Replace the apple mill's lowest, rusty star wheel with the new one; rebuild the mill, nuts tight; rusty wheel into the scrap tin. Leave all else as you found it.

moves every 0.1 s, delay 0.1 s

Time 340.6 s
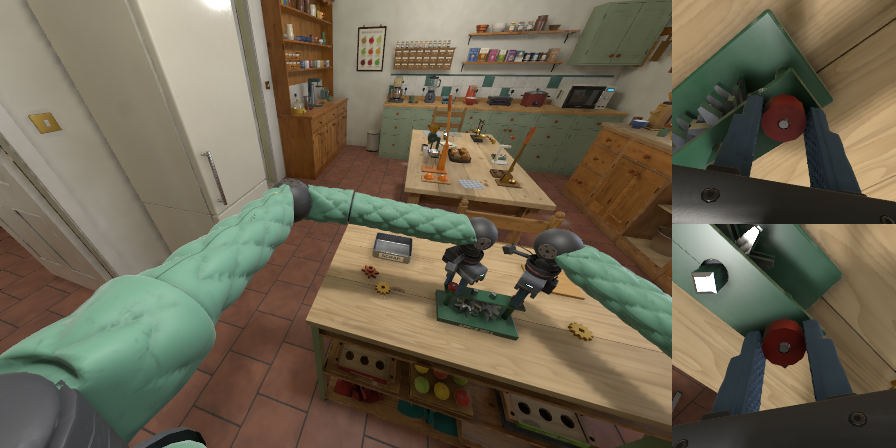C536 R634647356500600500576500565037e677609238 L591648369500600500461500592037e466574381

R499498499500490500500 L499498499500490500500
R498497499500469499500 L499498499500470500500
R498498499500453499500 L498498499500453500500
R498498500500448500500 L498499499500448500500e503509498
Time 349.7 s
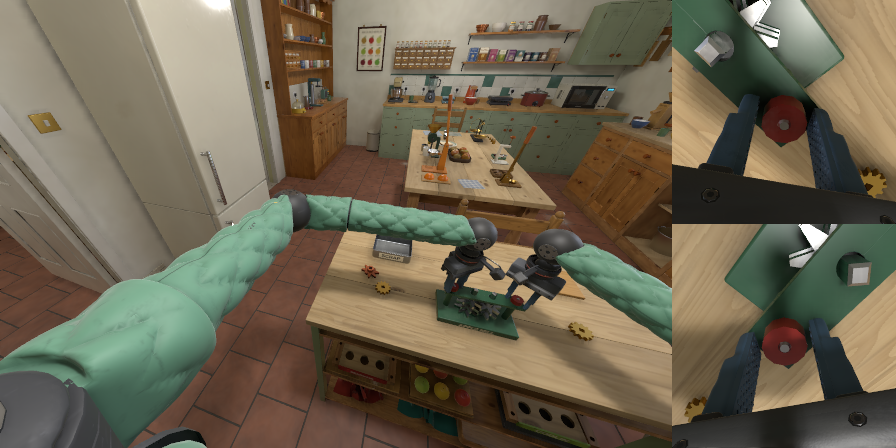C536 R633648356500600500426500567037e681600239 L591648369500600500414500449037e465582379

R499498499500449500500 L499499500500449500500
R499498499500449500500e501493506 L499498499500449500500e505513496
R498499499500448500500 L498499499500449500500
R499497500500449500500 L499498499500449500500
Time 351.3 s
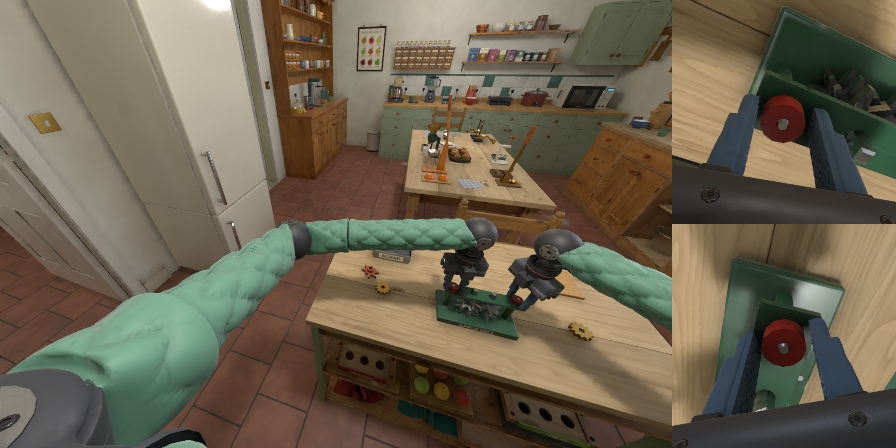C536 R633648356500600500519500402037e684590240 L591648369500600500599500489037e465602374

R499498499500500499463 L498498499500500500463
hold
hold
hold
hold
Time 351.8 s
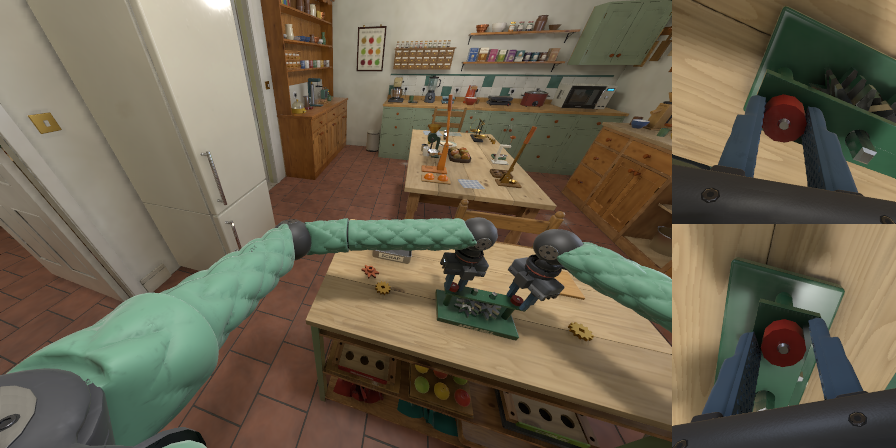C536 R633648356500600500519500402029e684590240 L591648368500600500599500489028e465602374

hold
R499499499500508500500 L499499500500508499500e504496501
R499499499500528500500 L499499500500528499500
R499499499500544500500 L499499500501544500500
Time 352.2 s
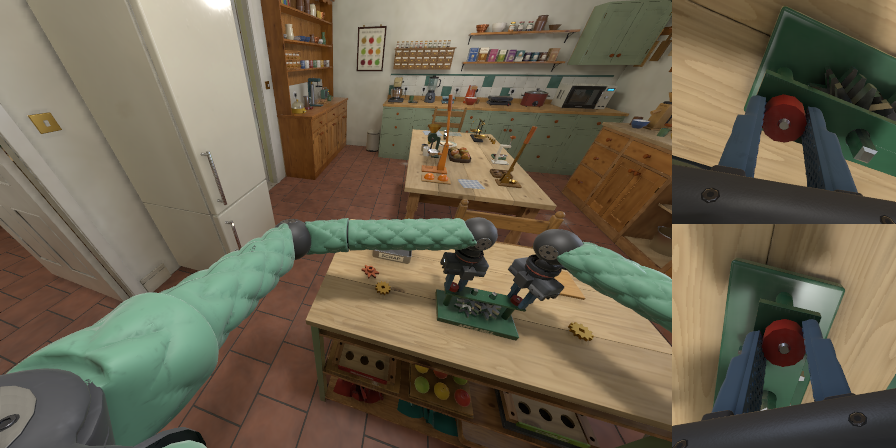C536 R633648356500600500510500400028e684591240 L591648369500600500598500480028e465599375

R499499499500550500500e497507504 L499499500501551500500
R499499499500550500500 L499499500500551499500
R499499500500552500500 L499499500500552499500e504485504
R499499500500551500500 L499499500500551500500
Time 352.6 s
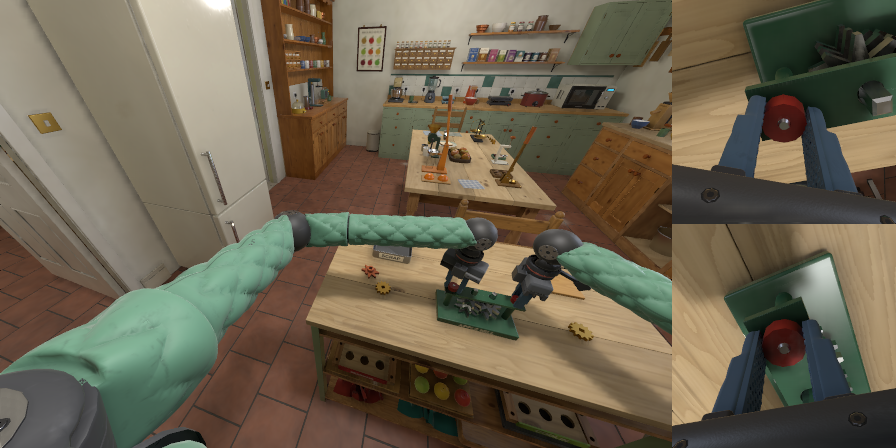C536 R634648356500600500440500420028e683593240 L591648369500600500558500419028e465593377

R499499500500551500500 L499499500500551500500
R499499500500552500500 L499499500500552499500
R499499500500551500500e497508504 L499499500500551499500e505489501
R499499500501551500500 L499499500500551500500
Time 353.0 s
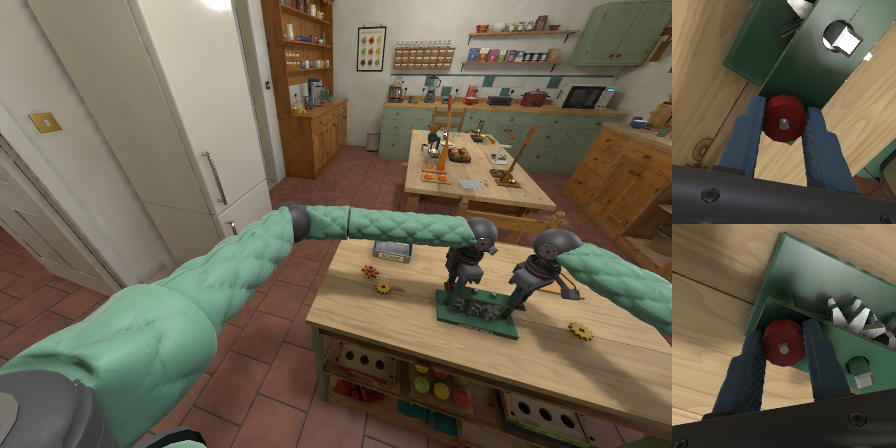C536 R633648356500600500400500493028e682596240 L591648369500600500477500403028e465587378

R499499500501551500500 L499499499500552500500
R499499500500551500500 L499499499500551500500e505491501
R499499500500551500500 L499499500500551500500
R500499500500550500500 L499499500500551500500
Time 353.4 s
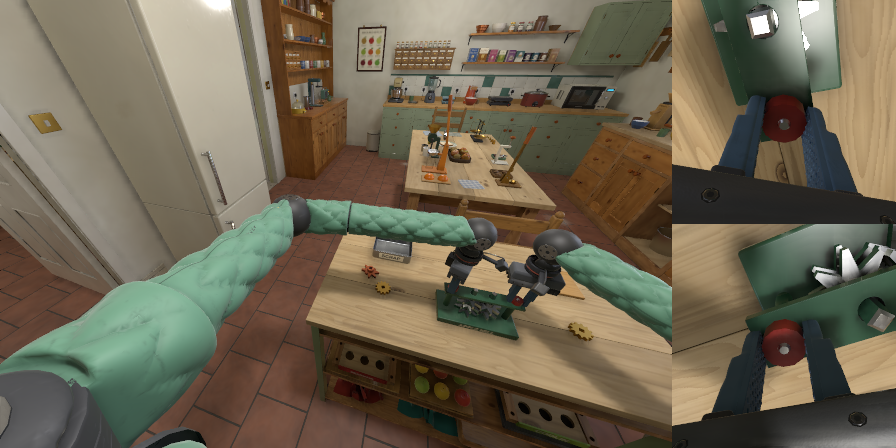C536 R633648356500600500418500557028e681600239 L591648369500600500421500439028e466583379

R500499500500550500500e496509504 L499499500500551499500e505492501
R500499500500552499500 L499499500500551499500
R500499500500551499500 L499499500500551500500
R500499500500552499500 L499499500501552500500
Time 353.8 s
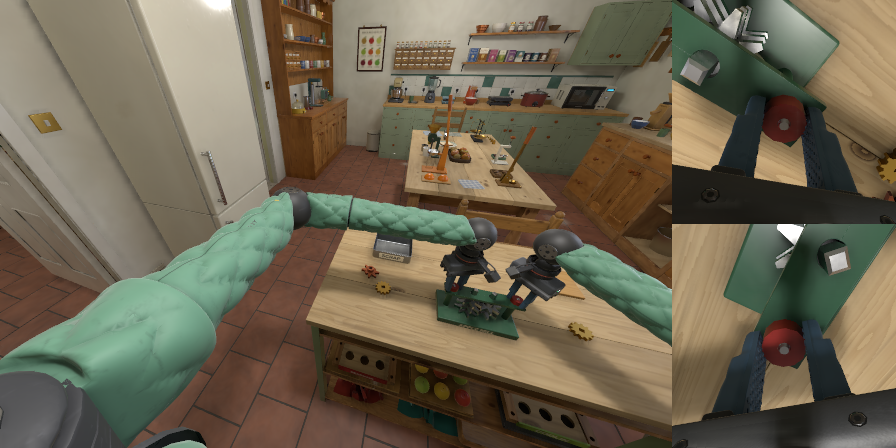C536 R633648356500600500480500598028e680603239 L591648369500600500400500510028e466578380

R500499499500551499500 L499499500500551499500e505493500
R500499499500551500500 L499499500500551499500
R500499499500551500500 L499499500501551499500
R500499499500544499500e495510505 L499499500500543499500
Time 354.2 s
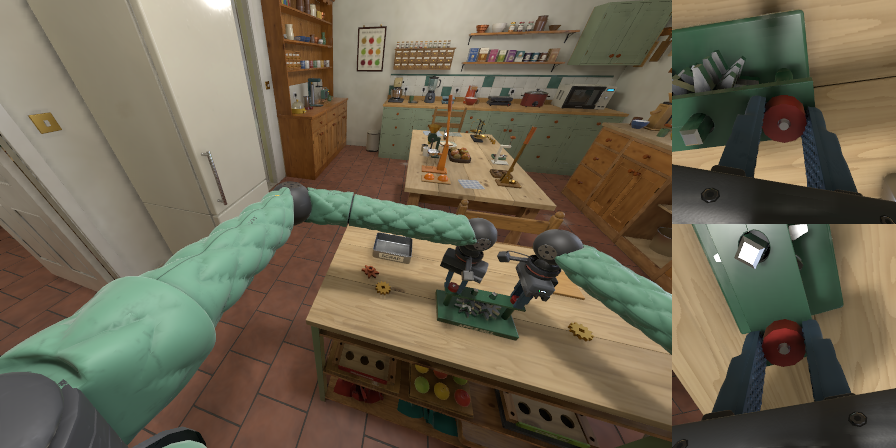C536 R633648356500600500553500585028e678609238 L591648369500600500435500576028e467575380

R500499499500524499500 L499499500500524500500
hold
hold
R499498499500500500500 L499498499500500500500
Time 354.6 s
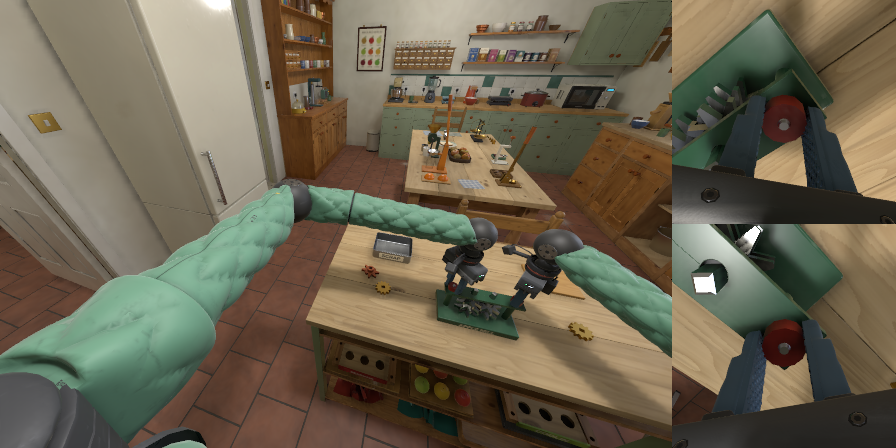C536 R633648356500600500576500565028e678609238 L591648369500600500461500592028e467574381

hold
hold
hold
R499498499500500500500
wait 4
R499498499500499500510 L499498499500500500510
R499499499500499500509 L499498499500499500509
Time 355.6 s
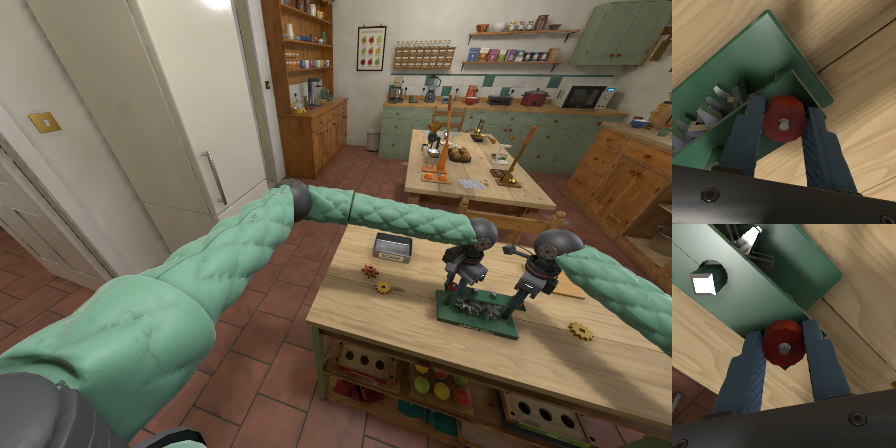C536 R633648356500600500576500564028e678609238 L591648368500600500461500592028e466574380

R500499499
L499499500
hold
hold
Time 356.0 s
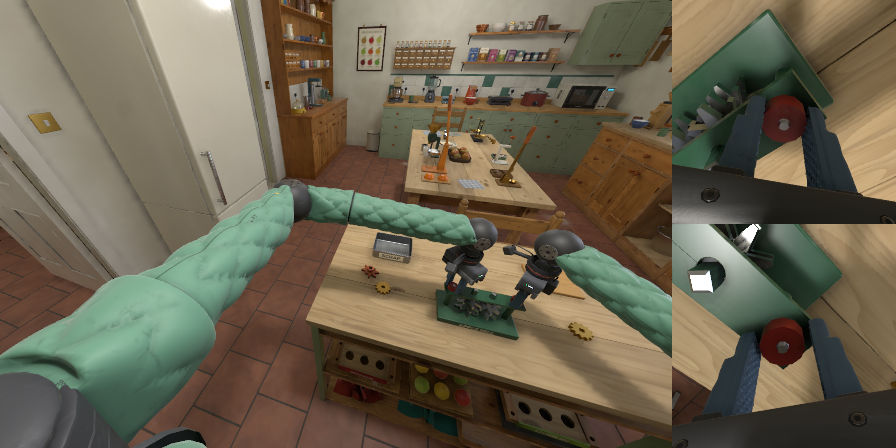C536 R634648356500600500576500565037e678609238 L591648369500600500461500592037e466574381

hold
hold
R498498499500490499500 L499498499500490499500
R498498499500470499500 L498498499500471499500
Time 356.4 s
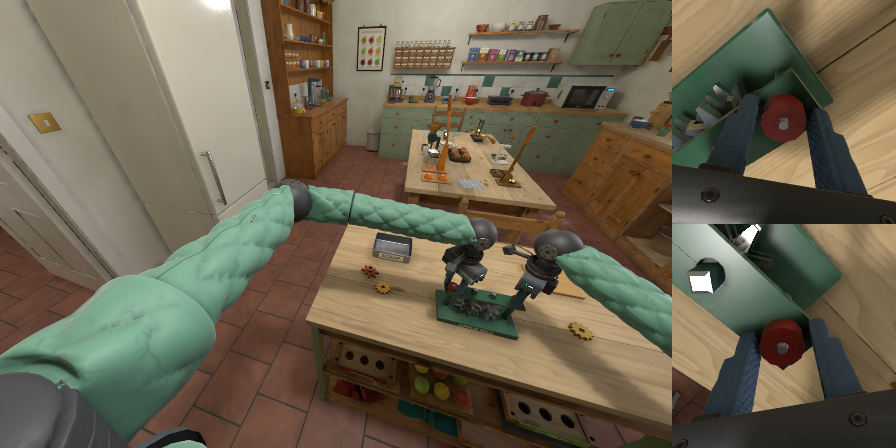C536 R633648356500600500572500569037e678609238 L591648369500600500455500590037e466575380

R499498499500455500500 L498498499500456500500
R499498499500451500500 L499499499500450500500e507510497
R499497499500450500500 L499499499500449500500
R499498499500449500500 L499498499500449500500
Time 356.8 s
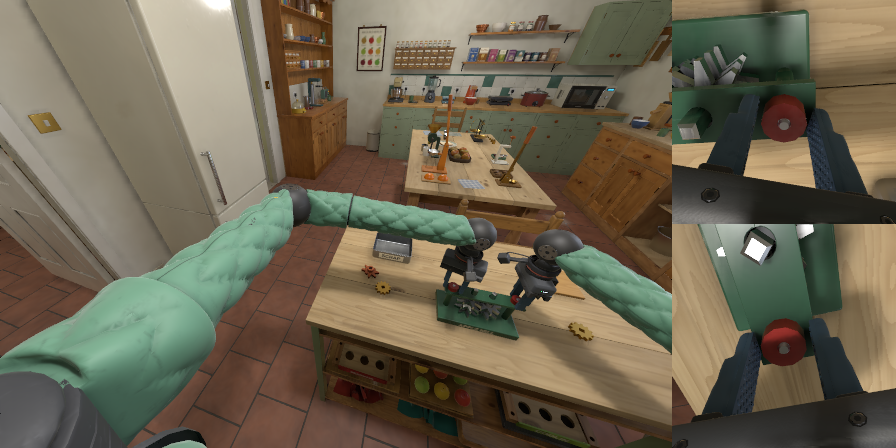C536 R633648356500600500510500599037e679605238 L591648369500600500408500539037e465578380

R499498500500449500500e502492506 L499499499500449500500e505511497
R499498500500449500500 L499499499500449500500
R499498499500450500500 L498498499500450500500
R498498499500450500500 L498498499500450500500
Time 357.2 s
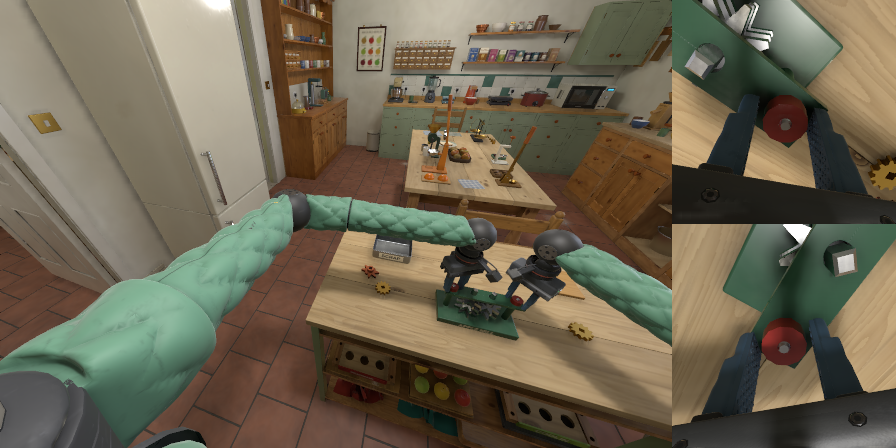C536 R633648356500600500439500579037e681601239 L591648369500600500406500466037e465582379

R498498499500448500500 L499498499500449500500e505510497
R499498500500448500500 L499499499500449500500
R500498499500449500500e501493506 L499499500500449500500
R499499499500449500500 L499499499500448500500
